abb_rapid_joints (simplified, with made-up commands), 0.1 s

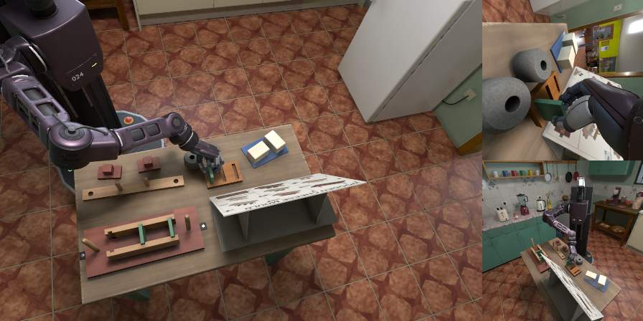R joints 95 14 -114 94 -143 55 -138, 586 36 61, 47 -36 -81, 60 80 0, 17, tips 13 24 104, 20 53 105, 5 54 105, -8 33 56, -17 33 50. Torso joints 509. Base. Camera 850 -314 986, -20 42 -88, 79 60 11
MoveAbsJ [94.7,14.4,-114.2,94.2,-143.0,55.3,-138.1], v10, fine, tool0;
g_MoveTo 16.6;
Set_thumb [12.8,24.4,104.4];
Set_index [20.0,53.1,105.2];
Set_middle [5.0,54.1,104.9];
Set_ring [-8.1,33.5,55.8];
Set_little [-17.5,32.8,49.7];
Set_torso [508.8];
Set_base [0.0,0.0,0.0];

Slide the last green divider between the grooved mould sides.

MoveAbsJ [94.5,14.4,-114.3,94.2,-143.4,55.3,-138.0], v20, fine, tool0;
g_MoveTo 8.9;
Set_thumb [12.8,28.8,103.3];
Set_index [19.5,51.3,104.7];
Set_middle [5.0,52.3,104.5];
Set_ring [-8.1,33.5,54.3];
Set_little [-18.1,32.7,49.4];
Set_base [0.1,-0.1,0.0];
